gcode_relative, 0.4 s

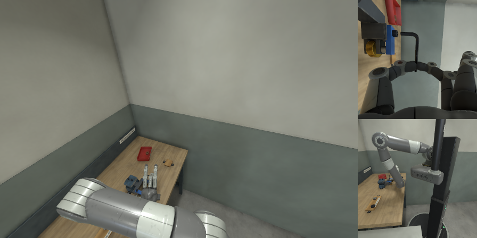R 511 52 148, 89 -46 1, -1 0 100, 0, tips 0 -14 158, 30 114 166, 0 7 161, -30 108 169. Base. Camera 18 115 937, 73 -39 -56, -47 -88 0

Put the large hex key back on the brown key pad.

G91 G1 X-0.1 Y0.7 Z4.1
M100 (thumb) 0.0 2.2 -1.0
M100 (index) 0.0 -3.4 1.9
M100 (middle) 0.0 -2.0 -2.0
M100 (ring) 0.0 -3.8 1.8
